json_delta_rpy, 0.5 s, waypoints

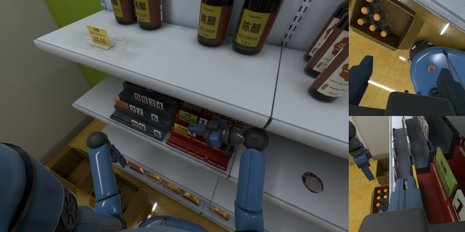R 462 26 1050, 26 89 -38, 96 -27 3, 4. L 349 386 786, 0 0 -100, 7 -100 0, 94. Base. Head 13 51. Camera 104 17 1556, 62 14 -77, 22 -98 0

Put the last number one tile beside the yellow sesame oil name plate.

{"right": {"position": {"x": 8.7, "y": -25.0, "z": -13.0}, "rotation": {"roll": 0.0, "pitch": 0.1, "yaw": 0.1}, "grip": 0.00}, "left": {"position": {"x": 0.1, "y": 0.1, "z": -0.1}}, "base": {"forward": -0.1, "left": 0.0, "turn_left": 0.0}}
